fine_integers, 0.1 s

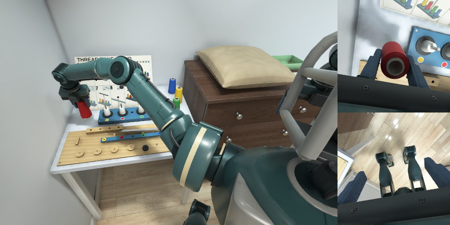R 352 -21 1063, 0 0 -100, 0 -100 0, 110. L 136 833 889, 20 17 -96, 64 -77 0, 45. Base. Camera -216 168 1417, 66 35 -66, 50 -87 4
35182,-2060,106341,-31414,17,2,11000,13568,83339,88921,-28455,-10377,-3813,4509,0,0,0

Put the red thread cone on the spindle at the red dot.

35186,-2087,106339,-31407,17,1,11000,15863,81334,93221,-28464,-10379,-3789,3721,-7,2,0
